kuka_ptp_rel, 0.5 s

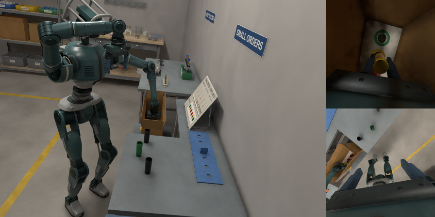R joints 142 28 -110 90 -45 97 -122, 401 -113 1301, 0 0 -100, 0 -100 0, 110. L joints 45 66 -114 77 -116 37 -19, 232 521 652, -14 21 -97, 82 58 1, 32. Torso joints 462. Base. Camera 1224 -969 1685, -47 77 -44, 82 57 12

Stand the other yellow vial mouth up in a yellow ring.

R: PTP_REL {A1 -0.01, A2 -0.04, A3 0.00, A4 -0.05, A5 0.01, A6 0.02, A7 -0.01}
L: PTP_REL {A1 -1.16, A2 -1.62, A3 0.07, A4 -2.10, A5 0.44, A6 -0.99, A7 0.00}
L: GRIP(1.0)
